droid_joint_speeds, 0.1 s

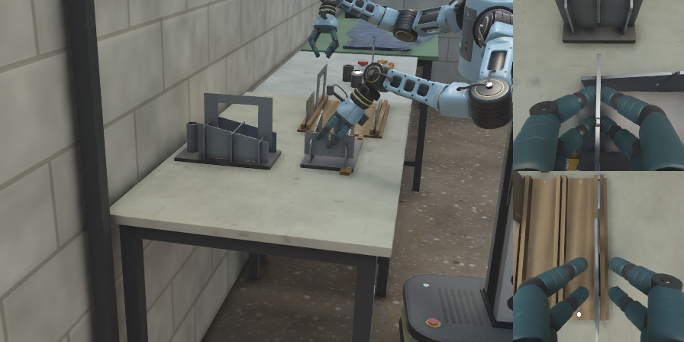R joints 61 48 -32 71 87 -105 21, 550 -323 200, 5 47 -88, 99 -10 0, 21, tips 19 -19 131, 19 19 131, -19 19 131, -19 -19 131. L joints 13 63 -27 123 38 -66 130, 504 284 69, 60 -4 -80, -10 -100 -2, 0, tips 18 7 130, 19 -7 130, -19 -7 131, -19 7 131. Torso joints 699. Base. Camera 452 1985 597, 13 -93 -35, -99 -14 1

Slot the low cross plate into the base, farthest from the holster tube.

[0.00, 0.00, 0.00, 0.00, 0.00, 0.00, 0.00, 0.80, 0.000, 0.000, 0.000, 0.000, 0.000, 0.000, 0.000, 0.000, 0.000, 0.000, 0.000, 0.000, -0.07, -0.04, -0.04, -0.06, -0.10, 0.09, 0.00, 1.00, 0.000, 0.021, 0.020, 0.000, -0.035, 0.038, 0.000, -0.035, 0.045, 0.000, 0.030, 0.044, 0.000, 0.000, 0.000, 0.00]
